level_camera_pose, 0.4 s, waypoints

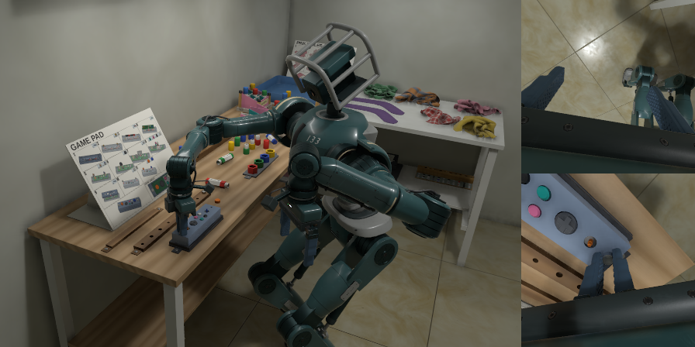R -200 779 1175, 0 100 1, 51 1 -86, 13. L 107 601 864, 0 100 0, -37 0 93, 110. Base. Camera 838, 2 44 90, 100 -5 0
R450695544500600501551501414013 L527650466500600500463500593110 B500500500

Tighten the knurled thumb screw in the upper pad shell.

R450695544500600501470501404000
